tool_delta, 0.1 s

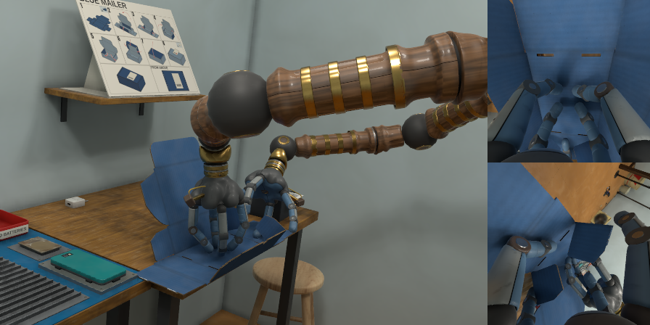R 76 456 1339, -27 61 -74, -36 -78 -51, 84, tips 0 -44 179, 114 0 176, 0 59 179, -116 -1 176. L -9 484 1222, 14 99 -1, -97 13 -22, 33, tips 0 23 179, 29 0 179, 1 -30 179, -31 0 181. Base. Camera 1309, 2 21 98, 99 -11 0

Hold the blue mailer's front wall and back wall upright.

R511503509499489498501t500500500i500500500m500500500r505501502 L502498512503501500512t500512499i501500500m500499500r503501497 B500500500
